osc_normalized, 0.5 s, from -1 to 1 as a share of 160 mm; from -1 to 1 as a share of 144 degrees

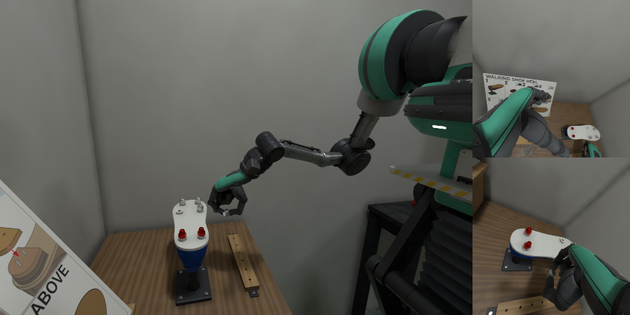R 404 -293 193, 0 0 -100, 87 -49 -1, 5, tips 18 32 106, 18 60 109, 7 45 64, -10 41 57, -22 41 52. L 498 30 646, -4 -73 -68, -93 -23 29, 96, tips 15 12 123, 21 -106 124, 4 -106 125, -13 -107 122, -28 -104 102. Base. Camera 514 262 494, -23 -94 -24, -97 23 2

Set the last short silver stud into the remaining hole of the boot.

[0.407, -0.289, 0.032, 0.000, 0.002, 0.327, 1.00, 0.000, 0.000, 0.000, 0.000, 0.000, 0.000, 0.000, 0.000, 0.000, 0.000, 0.000, 0.000, 0.000, 0.000, 0.000, 0.000, 0.000, 0.000, 0.000, 0.000, 0.000, -1.00, 0.000, 0.000, 0.000, 0.000, 0.000, 0.000, 0.000, 0.000, 0.000, 0.000, 0.000, 0.000, 0.000, 0.000, 0.000, 0.000, 0.000, 0.000]
